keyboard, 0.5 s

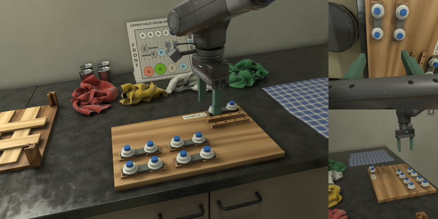R 92 334 635, 0 100 0, -32 0 95, 70. Base. Camera 1375, -4 48 88, 100 8 0

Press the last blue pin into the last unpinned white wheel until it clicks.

> d1 r1 s1
